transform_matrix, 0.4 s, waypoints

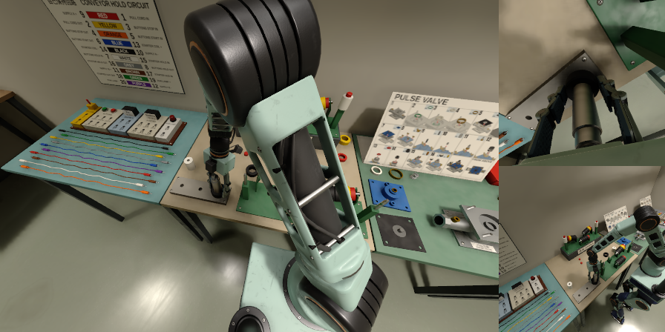R 290 343 57, -22 10 -97, -41 -91 0, 58. Base. Camera -8 151 657, 58 13 -80, 21 -98 0
matrix: 0.886 -0.407 -0.223 0.290 -0.395 -0.914 0.096 0.343 -0.243 0.003 -0.970 0.057; gripper: 0.058
base: 0.000 0.000 0.000

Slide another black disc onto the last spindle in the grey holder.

matrix: 0.886 -0.406 -0.222 0.290 -0.395 -0.914 0.096 0.343 -0.242 0.002 -0.970 0.056; gripper: 0.074
